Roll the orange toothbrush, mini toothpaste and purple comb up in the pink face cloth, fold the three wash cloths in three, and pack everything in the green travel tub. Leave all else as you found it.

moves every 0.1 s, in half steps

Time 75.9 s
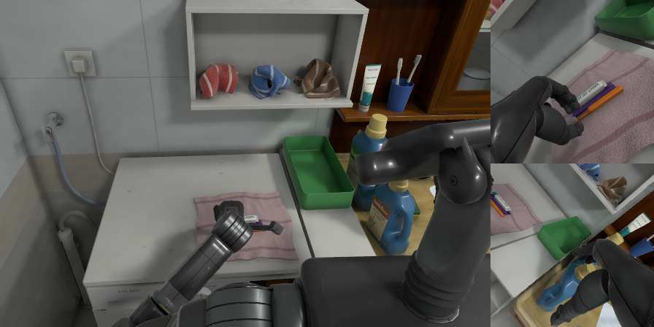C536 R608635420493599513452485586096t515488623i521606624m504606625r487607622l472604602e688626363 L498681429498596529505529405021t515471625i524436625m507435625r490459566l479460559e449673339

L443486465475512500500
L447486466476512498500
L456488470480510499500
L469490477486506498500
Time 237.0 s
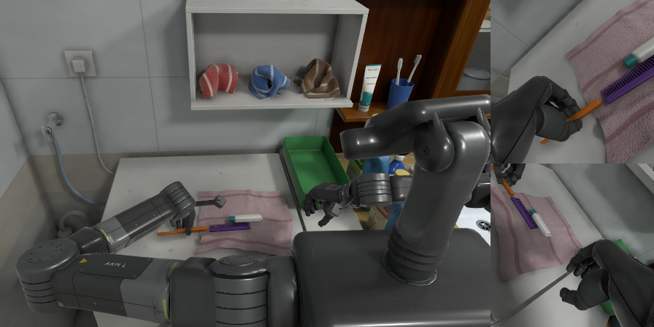C536 R555673434491599512440485578029t515525625i521569625m504569625r488570622l472571609e654627409 L467691438500600500512500401008t515466625i521443626m504442624r487444622l472446609e425630349

L518496501
L520496501
L520496501
L520498501
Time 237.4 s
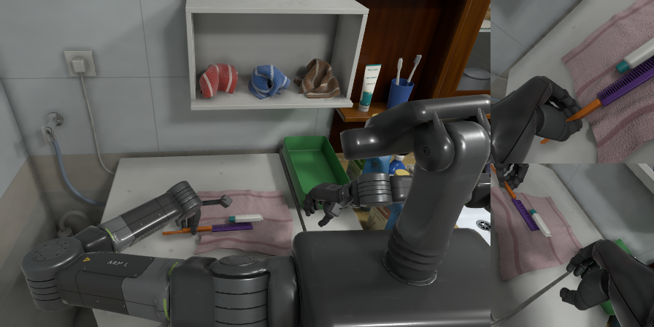C536 R555673434491599512440485578029t515525625i521569625m504569625r488570622l472571609e654627409 L470691438500600500512500401008t515466625i521443626m504442624r487444622l472446609e426632351

L520498503
L520498501
L520496501
L520496501
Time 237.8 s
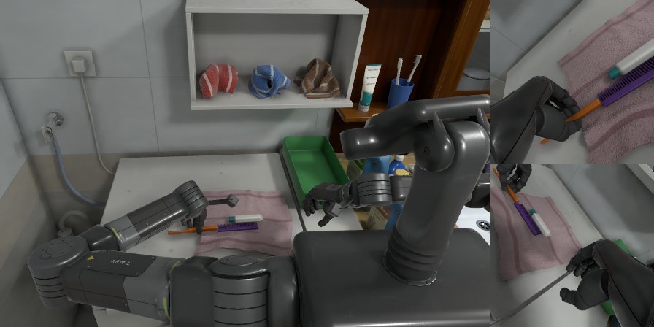C536 R555673434491599512440485578029t515525625i521569625m504569625r488570622l472571609e654627409 L474691439500600500512500401008t515466625i521443626m504442624r487444622l472446609e427633353

L520496501
L520498501e506500516
L520498503
L514496502
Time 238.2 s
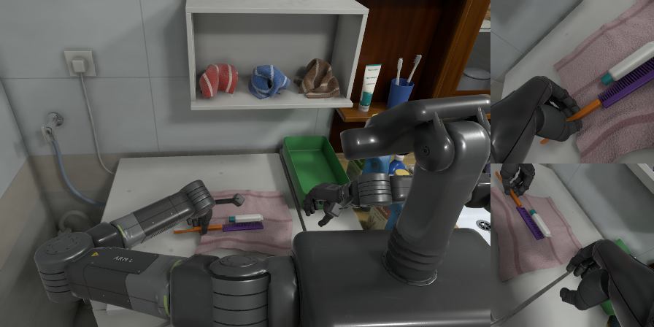C536 R555673434491599512440485578029t515525625i521569625m504569625r488570622l472571609e654627409 L478691440500600500512500401008t515466625i521443626m504442624r487444622l472446609e428634356

L511498499
hold
hold
hold
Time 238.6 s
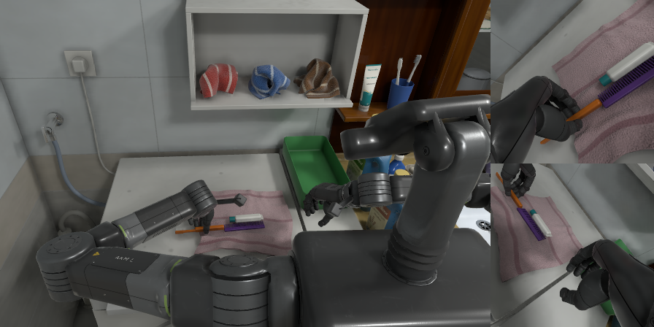C536 R555673434491599512440485578029t515525625i521569625m504569625r488570622l472571609e654627409 L479691440500600500512500401008t515466625i521443626m504442624r487444622l472446609e428635357

hold
hold
hold
hold
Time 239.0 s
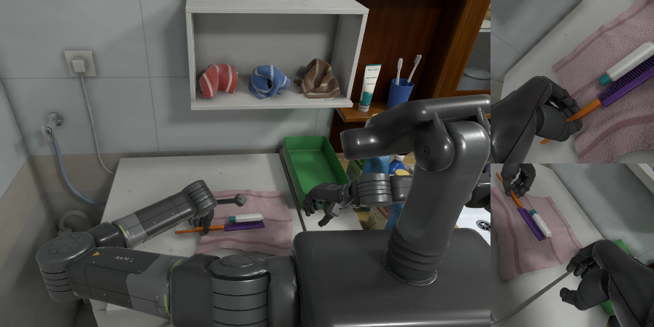C536 R555673434491599512440485578029t515525625i521569625m504569625r488570622l472571609e654627409 L479691440500600500512500401008t515466625i521443626m504442624r487444622l472446609e428635357

hold
hold
hold
hold
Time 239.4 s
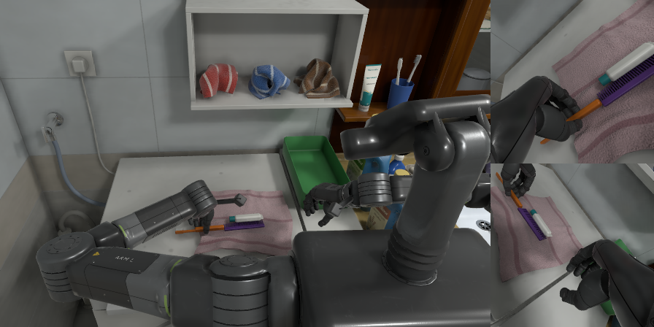C536 R555673434491599512440485578029t515525625i521569625m504569625r488570622l472571609e654627409 L479691440500600500512500401008t515466625i521443626m504442624r487444622l472446609e428635357

hold
hold
hold
hold
hold
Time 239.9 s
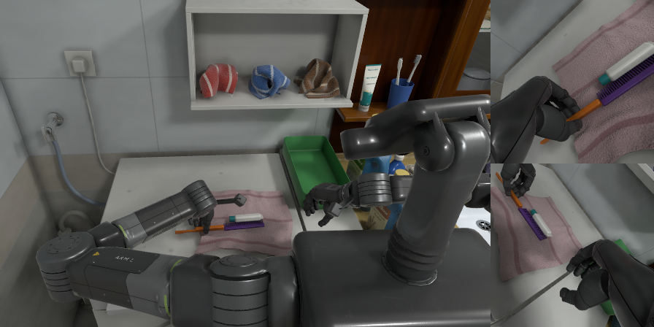C536 R555673434491599512440485578029t515525625i521569625m504569625r488570622l472571609e654627409 L479691440500600500512500401008t515466625i521443626m504442624r487444622l472446609e428635357

hold
hold
hold
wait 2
L502490499502500501500
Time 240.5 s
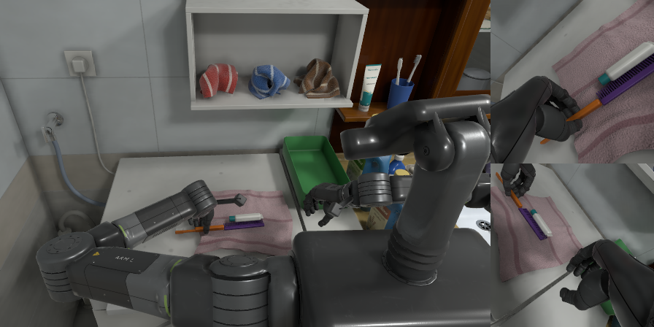C536 R555673434491599512440485578029t515525625i521569625m504569625r488570622l472571609e654627409 L479691440500600500512500401008t515466625i521443626m504442624r487444622l472446609e428635357

L502482499504500501500
L505470497508498502500
L511466499510498503500
L527474501514498502500
